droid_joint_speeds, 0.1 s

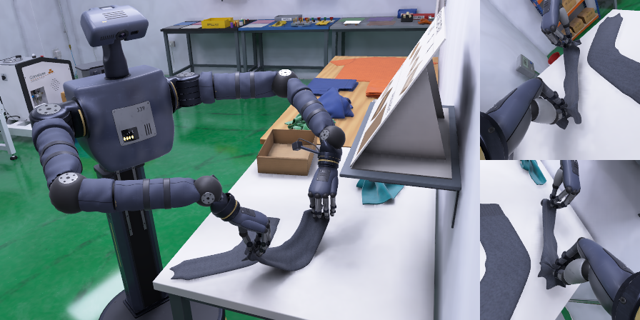R joints 78 14 -89 75 80 -46 -1, 592 77 890, 2 2 -100, 47 88 3, 0, tips 15 36 125, 22 49 125, 4 48 125, -13 47 122, -28 49 110. L joints 91 56 -109 76 -51 47 119, 596 303 892, 2 -1 -100, -47 88 -2, 0, tips 15 -36 126, 22 -50 126, 4 -50 126, -12 -47 122, -28 -49 110. Torso joints 683. Base. Camera 1333 -475 1575, -74 52 -42, 60 79 -8

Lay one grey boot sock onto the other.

[-0.01, 0.23, -0.01, 0.40, -0.09, -0.01, 0.14, 1.00, 0.000, 0.000, 0.000, 0.000, 0.000, 0.000, 0.000, 0.000, 0.000, 0.000, 0.000, 0.000, 0.000, 0.000, 0.000, 0.16, 0.22, -0.17, 0.57, -0.30, -0.30, 0.43, 1.00, 0.000, 0.000, 0.000, 0.000, 0.000, 0.000, 0.000, 0.000, 0.000, 0.000, 0.000, 0.000, 0.000, 0.000, 0.000, 0.000, 0.000, 0.000, 0.00]
